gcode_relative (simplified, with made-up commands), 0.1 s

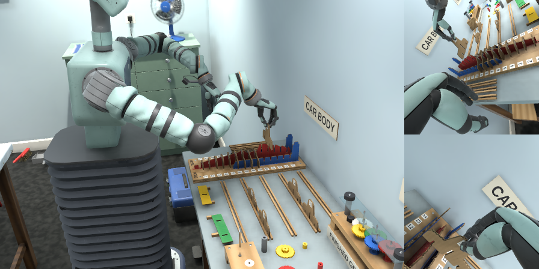R 575 -53 163, 7 0 -100, 99 8 7, 0, tips 13 33 104, 17 45 105, 4 46 105. L 407 193 137, 0 0 -100, -70 71 0, 30, tips 12 -18 105, 18 -60 106, 4 -61 105. Base. Camera 265 -1309 751, 5 90 -43, 100 -8 -5

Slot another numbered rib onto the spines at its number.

T1 G91 G1 X-4.1 Y6.9 Z-2.2 A0.0 B0.0 C0.0 S0.5
T2 G91 G1 X0.0 Y0.3 Z-0.1 A0.0 B0.0 C0.0 S30.0
